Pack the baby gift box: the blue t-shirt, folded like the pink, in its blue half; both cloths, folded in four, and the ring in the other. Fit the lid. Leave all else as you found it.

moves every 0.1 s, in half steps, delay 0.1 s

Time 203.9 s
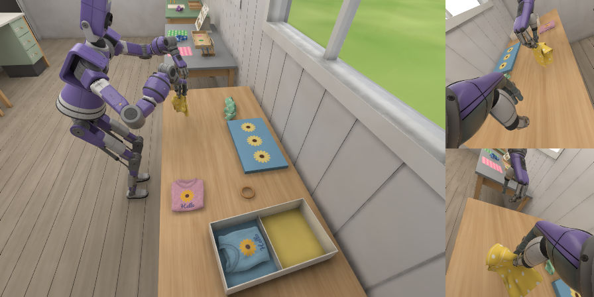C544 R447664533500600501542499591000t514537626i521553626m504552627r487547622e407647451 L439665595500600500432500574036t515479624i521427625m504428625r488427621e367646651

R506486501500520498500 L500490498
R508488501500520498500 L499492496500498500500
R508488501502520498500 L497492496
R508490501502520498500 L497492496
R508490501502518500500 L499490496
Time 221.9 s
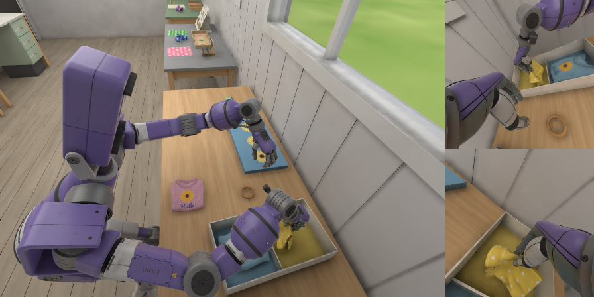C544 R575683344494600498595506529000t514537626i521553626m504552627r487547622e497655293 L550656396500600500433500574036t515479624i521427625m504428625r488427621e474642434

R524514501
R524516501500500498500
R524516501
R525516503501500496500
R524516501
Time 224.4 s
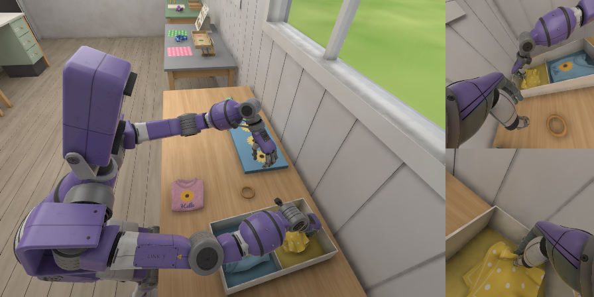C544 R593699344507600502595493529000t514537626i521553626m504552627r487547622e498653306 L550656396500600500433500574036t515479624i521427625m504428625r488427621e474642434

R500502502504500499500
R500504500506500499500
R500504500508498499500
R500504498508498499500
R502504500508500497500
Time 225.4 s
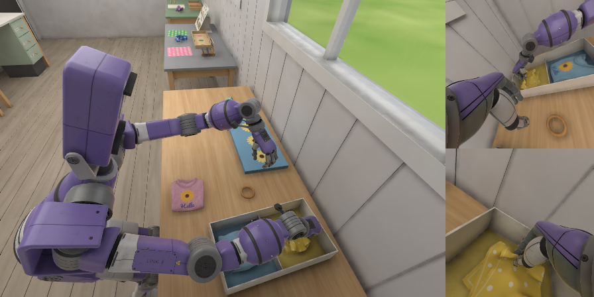C544 R593701345510599514595487529000t514537626i521553626m504552627r487547622e497657303 L550656396500600500433500574036t515479624i521427625m504428625r488427621e474642434

R502504500508498499500
R500506500508498499500
R500504500508500499500
R502506500508500499500
R502504502510498497500
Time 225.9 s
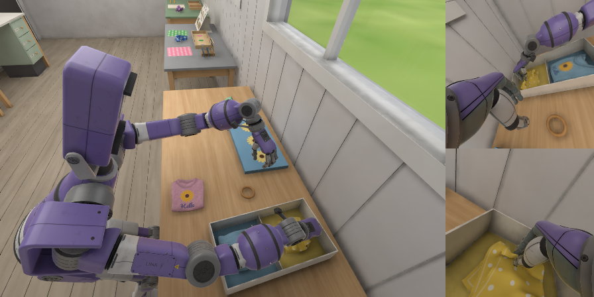C544 R594701345511597521594483529000t514537626i521553626m504552627r487547622e496659301 L550656396500600500433500574036t515479624i521427625m504428625r488427621e474642434

R500506500508498497500
R500504498508500499500
R500504500506500499500
R500504500504500499500
R500504502504500499500
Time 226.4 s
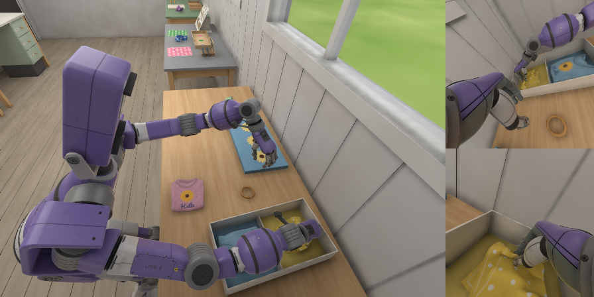C544 R594702345512595528594480528000t514537626i521553626m504552627r487547622e495661300 L550656396500600500433500574036t515479624i521427625m504428625r488427621e474642434

hold
hold
hold
R500502500498500500500t502513495i500493497m501495497r500502500
R498500500496500499500t502503497i500502499m500504498r499510501
R498500500496500499500t501491499i500512500m500513499r500515500
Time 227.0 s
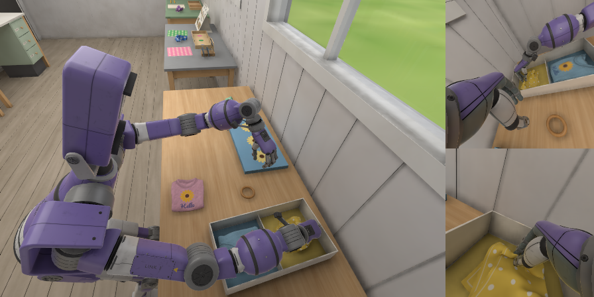C544 R594702345513595529594479528000t514537626i521553626m504553627r487548622e495661300 L550656396500600500433500574036t515479624i521427625m504428625r488427621e474642434

R498500500t501487499i500515500r500516500
R498498498496500499500t500487500i500514500m500513500r501509499
R498498498496502499500t500493500i500507499m500507499r500508499
R498498500
R498498500496500499500r500504500
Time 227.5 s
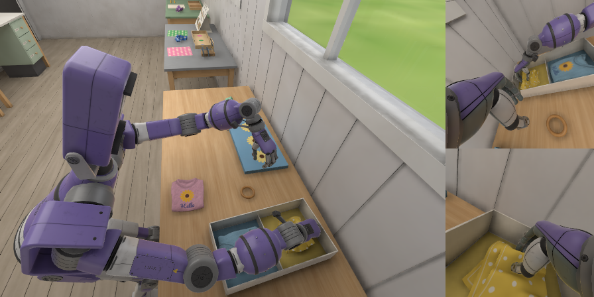C544 R593702345514596525594479528029t515525624i521569625m504569625r487566622e495662299 L550656396500600500433500574036t515479624i521427625m504428625r488427621e474642434

R498498500496500499500
R498496500496500499500
R498492500496502499500
R496484501
R496482501496500499500
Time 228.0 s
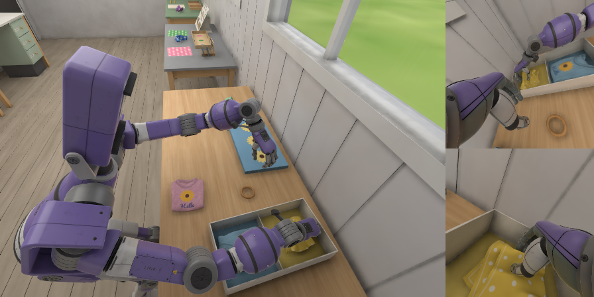C544 R593701345515596522594479528031t515524624i521570625m504570625r487570621e495663298 L550656396500600500433500574036t515479624i521427625m504428625r488427621e474642434

R498480500494500499500
R494468499492502501500
R488454500492502501500
R484450500490502501500e508480483
R484448502490502501500e511476489
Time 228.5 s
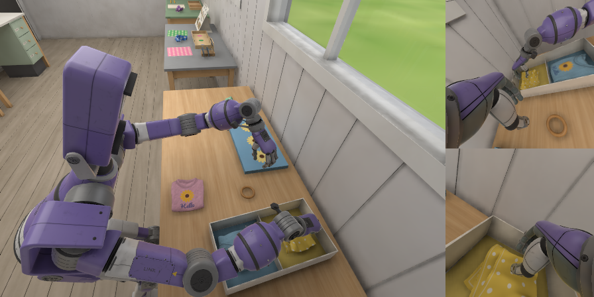C544 R591694345516597516594480528031t515524624i521570625m504570625r487570621e495661296 L550656396500600500433500574036t515479624i521427625m504428625r488427621e474642434

R486448502490502503500
R484452502490500503500
R484450502488500502500
R486454502490502501500
R492470501
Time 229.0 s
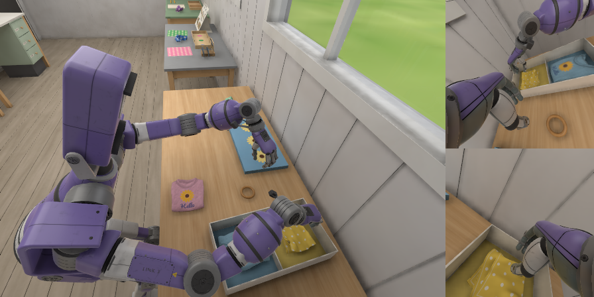C544 R587681345514599506594484529031t515524624i521570625m504570625r487570621e497655294 L550656396500600500433500574036t515479624i521427625m504428625r488427621e474642434

R498490500498500502500
hold
hold
hold
B500501500
B500503500
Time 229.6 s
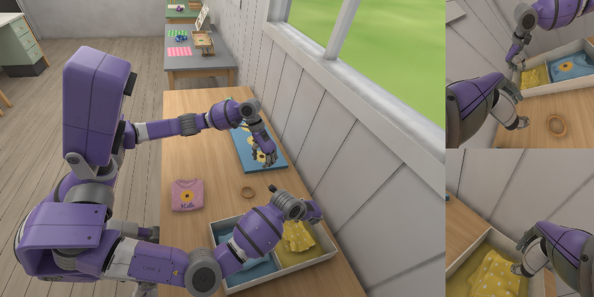C544 R586677345513599504595486529031t515524624i521570625m504570625r487570621e498653294 L550656396500600500433500574036t515479624i521427625m504428625r488427621e474642434

B500505500
B500507500
B500508500
B500510500
B500512500
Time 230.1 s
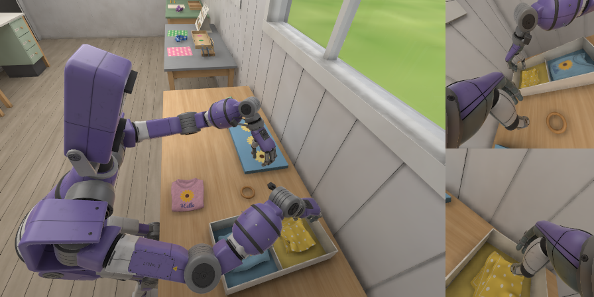C544 R585677348513599504595486529031t515524624i521570625m504570625r487570621e497653297 L549656398500600500433500574036t515479624i521427625m504428625r488427621e473642437

B500514500
B500516499
B500518499
B500520500
B500521500
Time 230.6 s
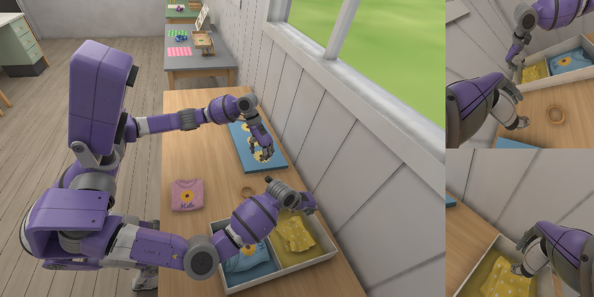C544 R584677355513599504595486528031t515524624i521570625m504570625r487570621e496653304 L548656406500600500433500574036t515479624i521427625m504428625r488427621e472642444

B499523500
B499524500
B500526499
B500528499
B500529499
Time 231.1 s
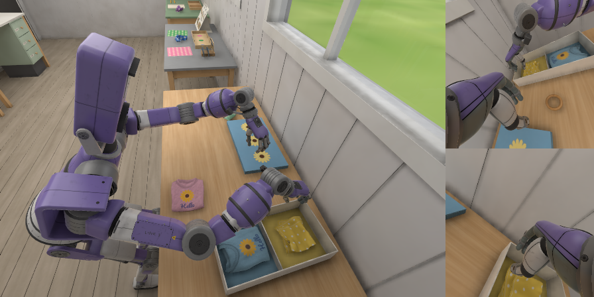C544 R581677367513599504595486528031t515524624i521570625m504570625r487570621e493653317 L545656418500600500433500574036t515479624i521427625m504428625r488427621e469642456

B500531500
B500532500
B500533500
B500534499
B500536499
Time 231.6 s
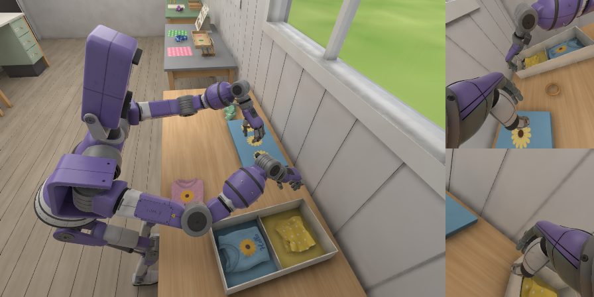C544 R578677383513599504595486528031t515524624i521570625m504570625r487570621e490653333 L542656434500600500433500574036t515479624i521427625m504428625r488427621e467642472

B499536499
B499537500
B500538500
B500540500
B500540499
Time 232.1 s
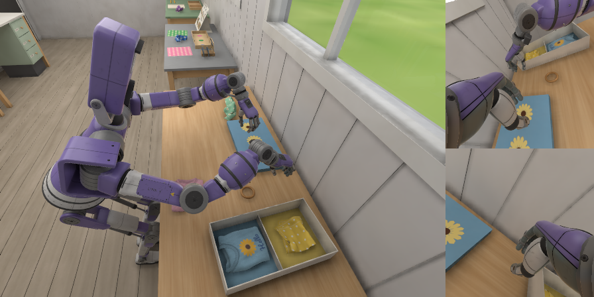C544 R575677402513599504595486528031t515524624i521570625m504570625r487570621e486653352 L539656452500600500433500575036t515479624i521427625m504428625r488427621e463642491

B500540499
B500540499
B500542499
B499541499
B499541500
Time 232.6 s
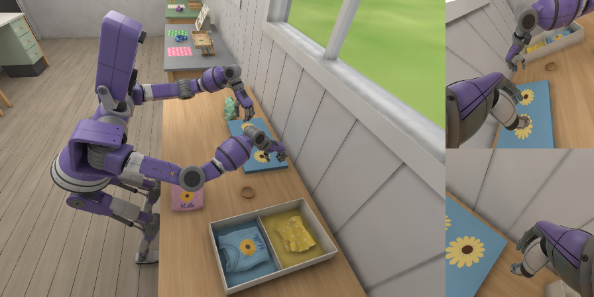C544 R571677422513599504595486528031t515524624i521570625m504570625r487570621e482653373 L535656473500600500434500575036t515479624i521427625m504428625r488427621e460642512

B500541500
B500542499
B500541499
B500542499
B500542500
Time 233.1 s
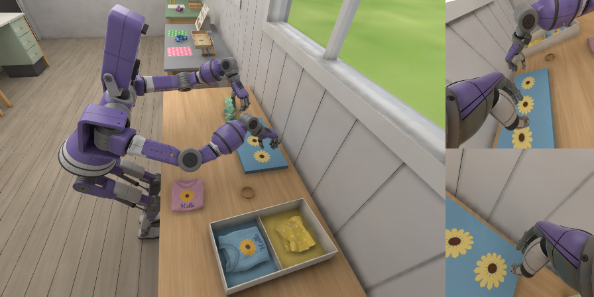C544 R567677446513599504595486528031t515524624i521570625m504570625r487570621e477653399 L531656497500600500434500575036t515479624i521427625m504428625r488427621e455642538

B499541500
B499540500
B500540499
B500539499
B500540499
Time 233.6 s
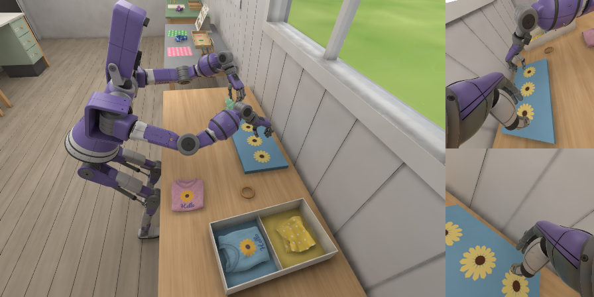C544 R563676465514599504595486527031t515524624i521570625m504570625r487570621e474653415 L527656516500600500434500575036t515479624i521427625m504428625r488427621e452642555

B500539499
B500537500
B500536500
B500535499
B500535499
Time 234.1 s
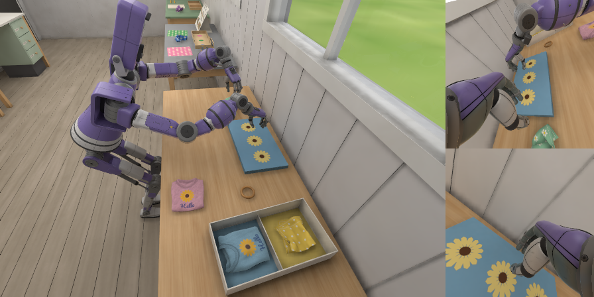C544 R559677485513599504595486527031t515524624i521570625m504570625r487570621e471653435 L524656536500600500434500575036t515479624i521427625m504428625r488427621e449642575

B499534500
B499532500
B500530499
B500528499
B500527500
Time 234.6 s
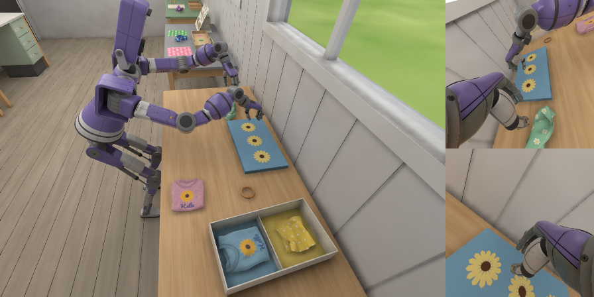C544 R556676502514599504595486527031t515524624i521570625m504570625r487570621e467653452 L521656553500600500434500575036t515479624i521427625m504428625r488427621e446642592

B500526500
B500525500
B500523499
B500521499
B500520500
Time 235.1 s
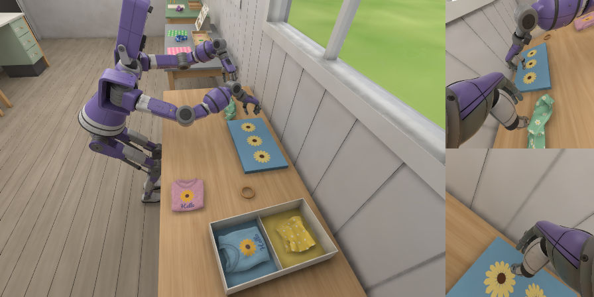C544 R554677515513599504595486527031t515524624i521570625m504570625r487570621e465653466 L519656566500600500434500575036t515479624i521427625m504428625r488427621e444642606

B500518500
B500516500
B500514500
B499513500
B499511500
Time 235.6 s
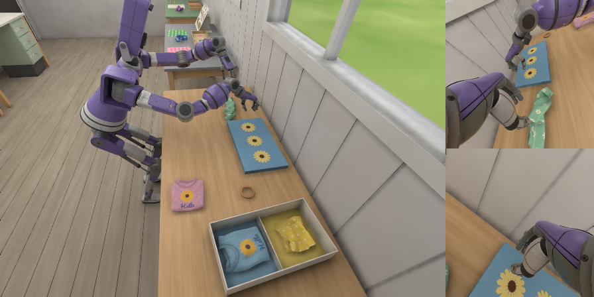C544 R553677524513599504595486527031t515524624i521570625m504570625r487570621e463653475 L517656575500600500434500576036t515479624i521427625m504428625r488427621e442642615

B500509500
B500506500
B500505499
hold
hold
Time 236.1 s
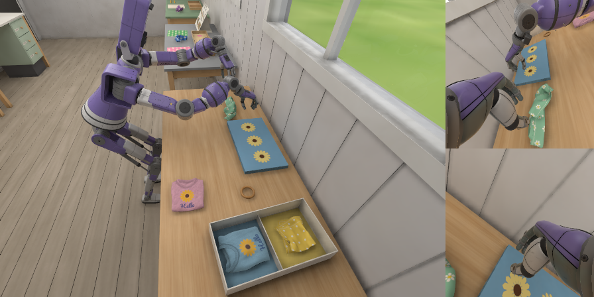C544 R552677528513599504595486527031t515524624i521570625m504570625r487570621e462653479 L517656579500600500435500576036t515479624i521427625m504428625r488427621e441642619

hold
R494502499t500499500i500501500m500501500r500502500 L500504500500496500500t500501500i500499500m500499500r500498500
R486502502500498502500t500493500i500506500m500506500r500507500 L500510502500492500500t500502500i500498500m500498500
R476504503498496502500 L499518504500488500500
R468506502499496504500t500495500 L499526506500482500500
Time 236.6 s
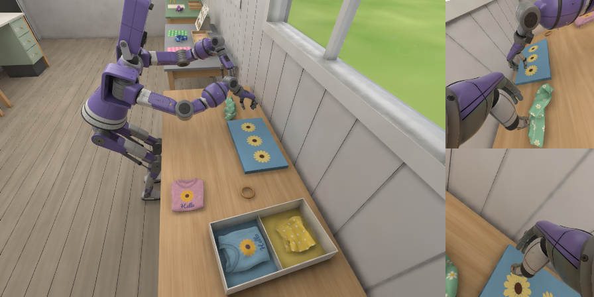C544 R550677528513599504595486527035t515522624i521572625m504572625r487572622e462654478 L516657579500600500432500574038t515480624i521426625m504427625r488426621e441643619

R460508501499496504500 L499530506500478500500
R456506502499496504500 L499532506500476500500
R454508502499494506500 L499534506500476500500
R454508504499494506500 L499536508500476500500
R454508502497494506500 L499534508500476500500
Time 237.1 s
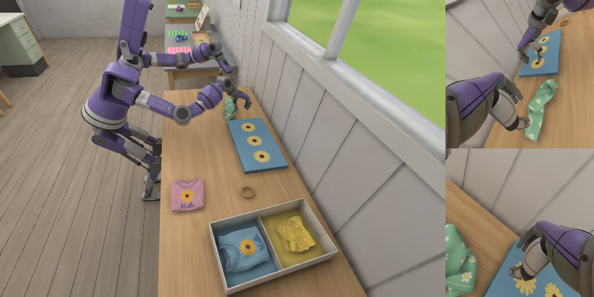C544 R540679529510599503594490531043t515517624i521576625m504576625r487577622e459659472 L516665581500600500419500559040t515481624i521425625m504426625r488426621e438649623

R454508504497494506500 L499534506500476500500
R454508504499494506500 L499534506500476500500
R456508502499494506500 L499534508500476500500
R454508502499494506500 L499534508500474500500
R454508504499494506500 L499534508500474500500
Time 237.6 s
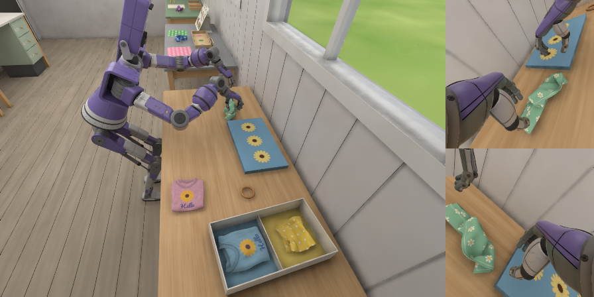C544 R527681529505600502593495536043t515517624i521576625m504576625r487577622e456663468 L516674583500600500408500540040t515481624i521425625m504426625r488426621e434655625

R458508503499496506500 L501530506500478500500
R464506503499496504500 L501526504500482500500
R474504501499496504500e496498488 L501520504500486498500
R482504500 L498514502500490498500
L498508502
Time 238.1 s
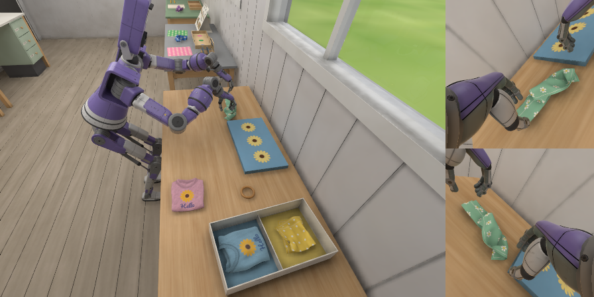C544 R517683530501600500592499540043t515517624i521576625m504576625r487577622e454665464 L516682585500600500402500521040t515481624i521425625m504426625r488426621e432660625

hold
R500500500
hold
hold
L498500498
L493500495499502496500
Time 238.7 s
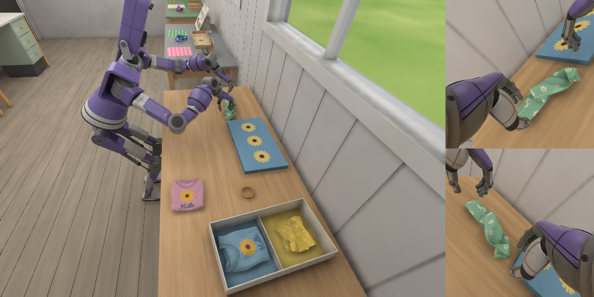C544 R516683530500600500591500540043t515517624i521576625m504576625r487577622e454665464 L516683585500600500402500519040t515481624i521425625m504426625r488426621e431661625

L489502493499502492500
L487502492497504490500
L484502488496506486500
L482502484494506485500
L482506484494506483500
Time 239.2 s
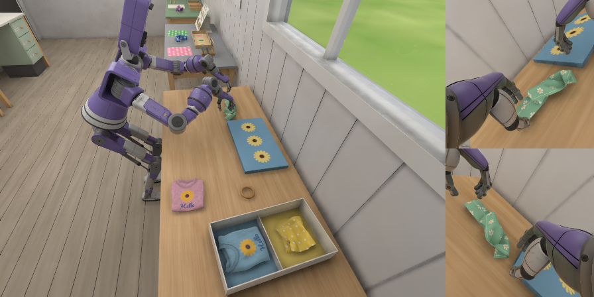C544 R516683530500600500591500541043t515517624i521576625m504576625r487577622e454665464 L513683582510600497403510523040t515481624i521425625m504426625r488426621e428664628

L486508482493508481500
L487508481493508481500
L487508481493508481500
L489510481493508481500e471518512
L493512481493508481500
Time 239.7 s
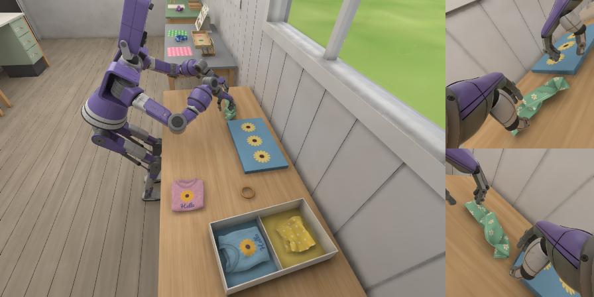C544 R516683530500600500591500541043t515517624i521576625m504576625r487577622e454665464 L510684577526596490408528528040t515481624i521425625m504426625r488425621e420671631

L495512480493508481500
L496514482495508480500
L495514480495508480500
L497514480494508483500
L497516480493508481500
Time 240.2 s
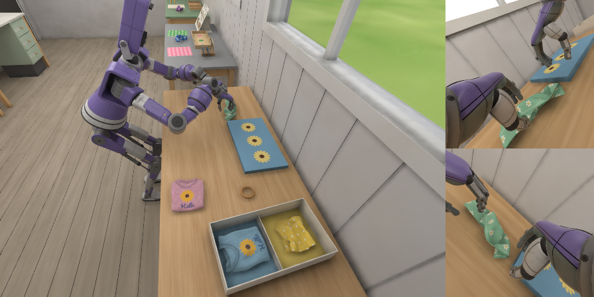C544 R516683530500600500591500541043t515517624i521576625m504576625r487577622e454665464 L509688572542589483417545533040t515481624i521425625m504426625r488425621e413676633

L499516480493508481500
L503518479491506481500
L510522481491506481500
L518524482492506483500
L522524483492506483500
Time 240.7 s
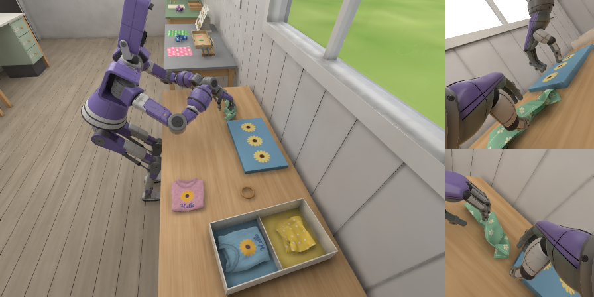C544 R516683530500600500591500541043t515517624i521576625m504576625r487577622e454665464 L511692566555579474428561534040t515481624i521425625m504426625r488425621e407683630

L522524483492506485500
L519520487494504489500
L515514490497502490500
L511510494497502494500
hold
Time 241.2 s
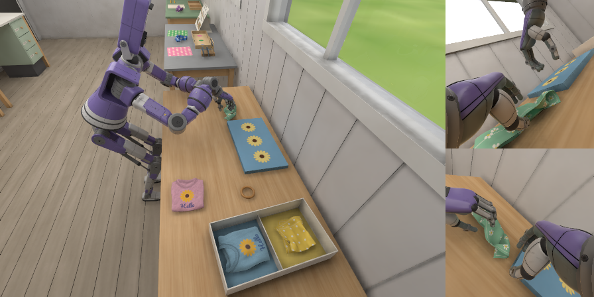C544 R516683530500600500591500540043t515517624i521576625m504576625r487577622e454665464 L516697562562571467437570533040t515481624i521425625m504426625r488425621e408686626

L502500500
hold
hold
L502502498
L505504495
L509504491
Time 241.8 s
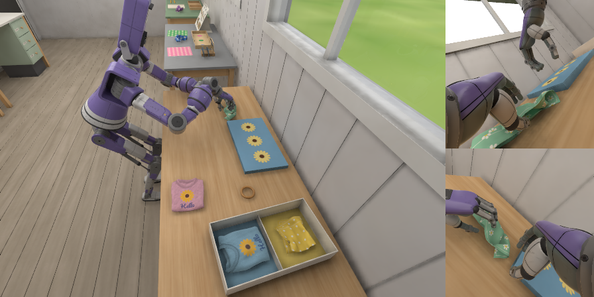C544 R516683530500600500591500541043t515517624i521576625m504576625r487577622e454665464 L517697562562571467437570533040t515481624i521425625m504426625r488425621e408686625

L513504488
L517504488
L521502487
L521500489
L521498491
